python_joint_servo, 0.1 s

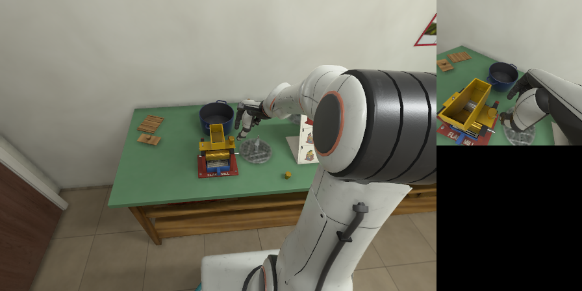R joints 11 8 119 44 30 -55, 625 10 170, 0 28 -96, 100 1 0, 24, tips 22 36 176, 22 100 178, 9 62 105, -14 57 94, -30 55 85. Torso joints 502. Base. Head -5 48. Camera 20 148 767, 67 -6 -74, -9 -100 0
arm.servo_j([0.189, 0.148, 2.082, 0.760, 0.515, -0.961])
arm.gripper.move(0.024)
arm.move_thumb(0.022, 0.036, 0.176)
arm.move_index(0.022, 0.100, 0.178)
arm.move_middle(0.009, 0.062, 0.105)
arm.move_ring(-0.014, 0.057, 0.094)
arm.move_little(-0.030, 0.055, 0.085)
torso.move(0.502)
base.move(0.000, 0.000, 0.000)
head.move(-0.087, 0.838)

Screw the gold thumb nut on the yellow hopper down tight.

arm.servo_j([0.147, 0.159, 2.068, 0.742, 0.481, -0.898])
arm.gripper.move(0.026)
arm.move_thumb(0.022, 0.033, 0.176)
arm.move_index(0.021, 0.100, 0.178)
arm.move_little(-0.030, 0.055, 0.084)
